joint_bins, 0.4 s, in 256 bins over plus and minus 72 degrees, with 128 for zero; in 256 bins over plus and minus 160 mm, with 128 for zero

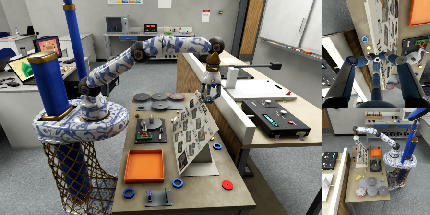R joints 2 50 3 40 -2 90 -152, 666 -18 1109, 0 0 -100, -87 48 0, 11, tips 0 -11 146, 13 7 146, -13 7 146. Torso joints 577. Base. Camera 558 -869 1512, -13 87 -47, 99 14 0

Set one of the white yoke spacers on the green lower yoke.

129 129 128 127 128 128 127 0 128 128 128 128 128 128 128 128 128 128 117 174 128
